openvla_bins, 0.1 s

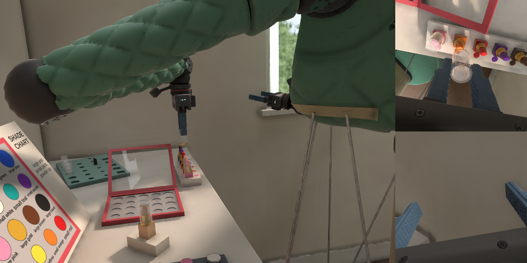R 270 -162 1442, -80 -25 54, 59 -21 78, 110. L -48 -3 1052, 5 98 20, -18 -19 97, 25. Base. Camera 1155, -5 -98 -20

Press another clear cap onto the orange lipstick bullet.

128 128 128 128 128 128 255 129 135 130 128 128 128 39 128 128 128
